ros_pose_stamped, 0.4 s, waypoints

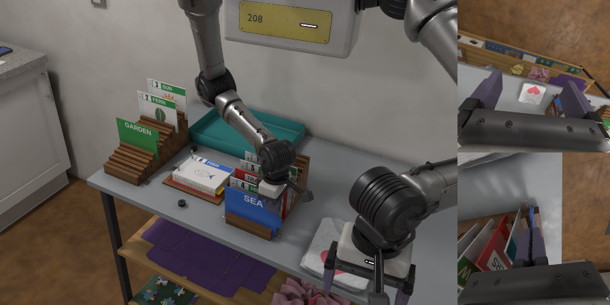R 131 21 123, 0 0 -100, 99 -13 0, 2. L 535 289 386, 0 0 -100, 0 -100 0, 94. Base. Camera 1016 275 943, -75 -33 -57, -40 92 0
right_pose: {position: {x: 0.1305, y: 0.0212, z: 0.1225}, orientation: {x: -0.750, y: -0.661, z: 0.003, w: 0.001}}
right_gripper: {position: 0.0025}
left_pose: {position: {x: 0.5353, y: 0.2895, z: 0.3864}, orientation: {x: -1.000, y: 0.000, z: 0.000, w: 0.000}}
left_gripper: {position: 0.0940}
base: {forward: 0.0000, left: 0.0000, turn_left: 0.000}

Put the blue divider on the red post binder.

right_pose: {position: {x: 0.1284, y: 0.0124, z: 0.1807}, orientation: {x: -0.750, y: -0.661, z: -0.018, w: -0.017}}
right_gripper: {position: 0.0001}
left_pose: {position: {x: 0.5358, y: 0.2894, z: 0.3867}, orientation: {x: -1.000, y: 0.000, z: 0.000, w: 0.000}}
base: {forward: 0.0000, left: 0.0001, turn_left: 0.000}
